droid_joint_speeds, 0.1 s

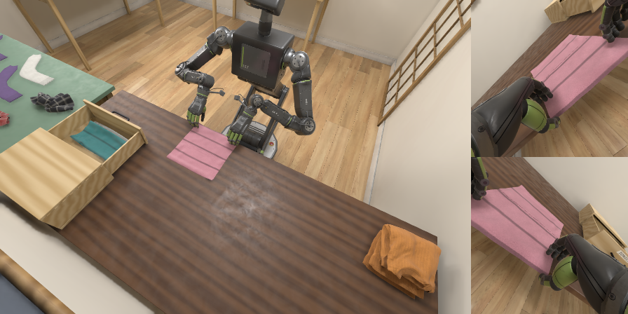R joints 36 40 -49 131 19 -89 56, 444 -138 24, 15 1 -99, 98 9 15, 45, tips 15 17 124, 21 77 125, 4 77 125, -13 77 121, -28 79 109. L joints 40 33 -54 129 17 -91 54, 442 84 26, 15 -3 -99, -97 18 -15, 45, tips 15 -17 124, 21 -76 125, 4 -77 125, -13 -77 122, -27 -80 109. Torso joints 313. Base. Camera 1072 392 886, -51 -24 -83, -49 87 5

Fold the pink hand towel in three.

[-0.34, 0.12, -0.09, 0.16, -0.69, 0.35, 0.23, 0.53, 0.000, 0.000, 0.000, 0.000, 0.000, 0.000, 0.000, 0.000, 0.000, 0.000, 0.000, 0.000, 0.000, 0.000, 0.000, -0.27, 0.06, -0.15, 0.16, -0.73, 0.24, 0.24, 0.53, 0.000, 0.000, 0.000, 0.000, 0.000, 0.000, 0.000, 0.000, 0.000, 0.000, 0.000, 0.000, 0.000, 0.000, 0.000, 0.000, 0.000, 0.000, 0.00]
